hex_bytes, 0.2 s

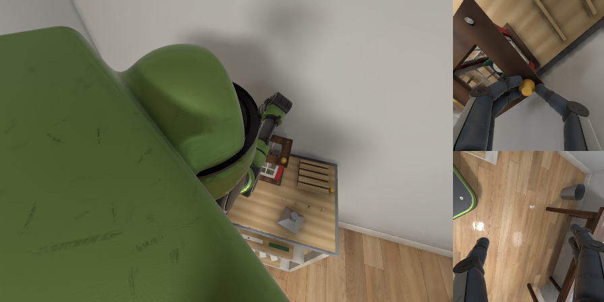R 405 887 -250, 43 90 2, 90 -43 3, 126, tips 0 -75 146, 12 74 147, -12 74 147. L 182 786 672, 3 100 -4, -43 5 90, 20, tips 0 19 144, 12 -19 146, -12 -18 147. Base. Head 68 55. Camera 998, 0 82 58, 100 0 0

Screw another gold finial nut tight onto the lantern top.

8008008008008008000008008008008008008008008008008137ED8068007C225ADE78008008008008158028008127FF800800800800800
